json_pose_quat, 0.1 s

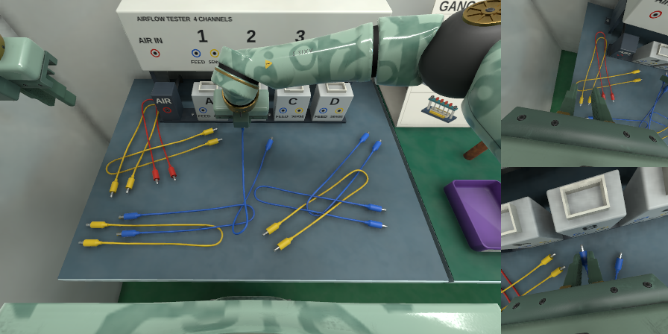R 555 20 58, 34 0 -94, -1 -100 -1, 12. L 470 337 214, 34 0 -94, -1 -100 0, 26. Base. Head 0 59. Camera 154 0 507, 51 0 -86, 0 -100 0
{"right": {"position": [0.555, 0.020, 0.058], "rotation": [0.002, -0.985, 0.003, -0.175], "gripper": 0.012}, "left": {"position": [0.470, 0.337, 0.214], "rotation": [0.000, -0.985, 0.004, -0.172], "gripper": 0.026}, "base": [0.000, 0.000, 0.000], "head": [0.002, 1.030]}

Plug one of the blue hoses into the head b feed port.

{"right": {"gripper": 0.000}}
